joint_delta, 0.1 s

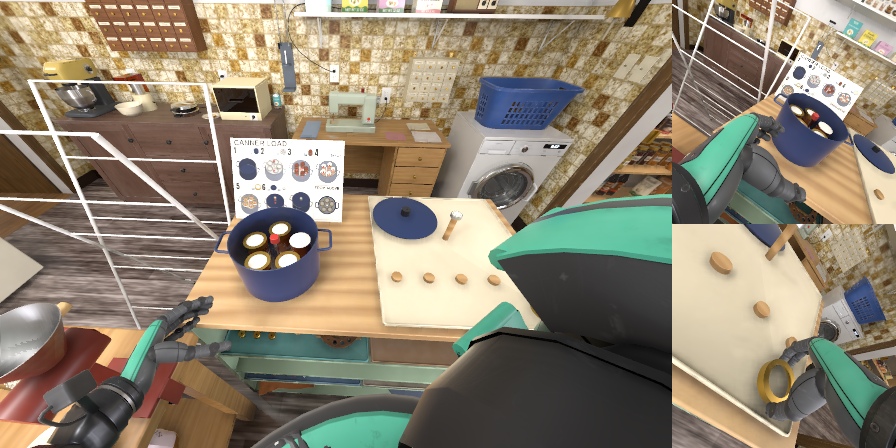R joints 81 135 -134 94 47 1 29, 20 -688 23, -10 -18 -98, 86 -51 0, 63, tips 14 6 124, 24 84 126, 6 84 125, -10 40 66, -21 39 59. L joints -25 28 -10 134 46 -38 46, 352 55 169, 11 -87 -48, -99 -12 1, 91, tips 15 6 124, 21 -100 125, 4 -100 125, -13 -100 121, -27 -96 106. Torso joints 393. Base. Head -32 42. Camera 77 -43 598, 62 -39 -68, -52 -85 1

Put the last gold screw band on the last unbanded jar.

R497499502501501500501483t503537494i498486499m500486497r500500497l501500497 L501499500500499499500499t500499500i500500500m500500500r500500500l499497498 B500500500
